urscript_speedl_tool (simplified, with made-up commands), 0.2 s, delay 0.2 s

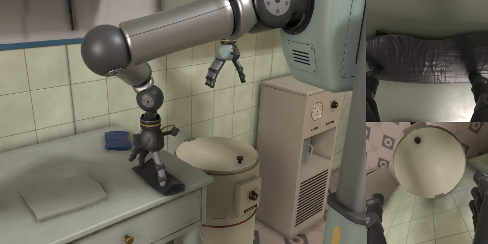R 174 344 1419, 0 100 0, -93 0 -37, 126, tips 0 -75 145, 23 74 147, 0 74 147, -23 74 147. L -94 520 976, -1 100 0, 51 1 -86, 126, tips 0 73 145, 23 -103 129, 0 -73 147, -23 -101 131. Camera 1393, 0 34 94, 100 0 0

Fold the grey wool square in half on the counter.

right: speedl(in_tool([0.000, 0.000, 0.000, 0.00, 0.00, 0.00]), a=5)
right: rq_move(0)
right: set_thumb([0.000, 0.000, 0.000])
right: set_index([0.000, 0.000, 0.000])
right: set_middle([0.000, 0.000, 0.000])
right: set_ring([0.000, 0.000, 0.000])
left: speedl(in_tool([0.104, 0.019, -0.001, -0.01, 0.00, -0.17]), a=5)
left: rq_move(1)
left: set_thumb([0.000, -0.005, 0.003])
left: set_index([0.000, 0.000, 0.000])
left: set_middle([0.000, 0.000, 0.000])
left: set_ring([0.000, 0.000, 0.000])
